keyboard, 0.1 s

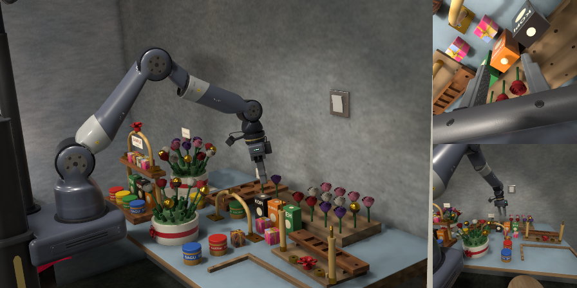R 112 570 1728, 15 99 -8, 7 7 100, 44. Base. Camera 1557, -2 25 97, 100 7 0

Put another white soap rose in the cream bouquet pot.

> d23 f5 w4 i1 q3 l2
